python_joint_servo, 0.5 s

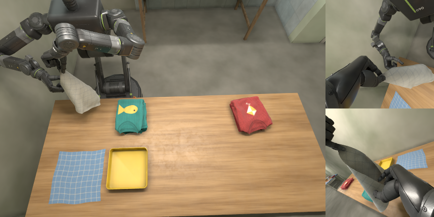R joints 66 62 -66 131 55 -25 105, 415 -41 272, -6 95 -31, 100 6 0, 18, tips 15 24 124, 16 70 126, 6 44 75, -10 40 66, -22 39 59. L joints 106 23 -58 81 117 -89 -56, 445 8 428, 32 -19 -93, 50 87 0, 0, tips 20 -41 125, 17 -52 126, 6 -45 63, -10 -43 56, -22 -42 51. Torso joints 271. Base. Camera 969 443 1074, -42 2 -91, 7 100 -1
right.servo_j([1.155, 1.075, -1.145, 2.292, 0.954, -0.440, 1.840])
right.gripper.move(0.018)
right.move_thumb(0.015, 0.024, 0.124)
right.move_index(0.016, 0.070, 0.126)
right.move_middle(0.006, 0.044, 0.075)
right.move_ring(-0.010, 0.040, 0.066)
right.move_little(-0.022, 0.039, 0.059)
left.servo_j([1.851, 0.402, -1.016, 1.421, 2.045, -1.553, -0.980])
left.gripper.move(0.000)
left.move_thumb(0.020, -0.041, 0.125)
left.move_index(0.017, -0.052, 0.126)
left.move_middle(0.006, -0.045, 0.063)
left.move_ring(-0.010, -0.043, 0.056)
left.move_little(-0.022, -0.042, 0.051)
torso.move(0.271)
base.move(0.000, 0.000, 0.000)

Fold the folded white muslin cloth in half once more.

right.servo_j([1.165, 1.063, -1.165, 2.277, 0.980, -0.424, 1.807])
right.gripper.move(0.017)
right.move_index(0.015, 0.070, 0.126)
right.move_middle(0.006, 0.044, 0.074)
right.move_little(-0.021, 0.039, 0.059)
left.move_thumb(0.018, -0.069, 0.112)
left.move_index(0.022, -0.025, 0.112)
left.move_little(-0.021, -0.041, 0.051)
